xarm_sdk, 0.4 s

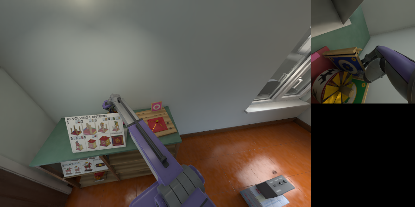R 897 88 160, 46 -22 -86, 37 93 -4, 14, tips 15 33 122, 24 62 123, 6 63 123, -8 31 78, -18 32 70. Base. Camera 28 125 860, 64 -42 -65, -55 -84 0
arm.set_servo_cartesian([896.6, 87.6, 160.1, -177.1, 30.7, 159.9])
arm.set_gripper_position(129)
arm.move_thumb(15.4, 33.0, 121.6)
arm.move_index(24.2, 61.6, 122.7)
arm.move_middle(6.1, 62.7, 122.7)
arm.move_ring(-8.4, 31.5, 77.8)
arm.move_little(-18.0, 31.7, 69.7)
base.move(0.0, 0.0, 0.0)

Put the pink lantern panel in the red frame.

arm.set_servo_cartesian([895.6, 85.6, 181.1, -177.1, 30.4, 159.3])
arm.move_thumb(15.4, 33.1, 121.6)
arm.move_index(24.2, 61.5, 122.9)
arm.move_middle(6.0, 62.5, 122.6)
arm.move_ring(-8.4, 31.4, 77.5)
arm.move_little(-17.9, 32.2, 70.8)
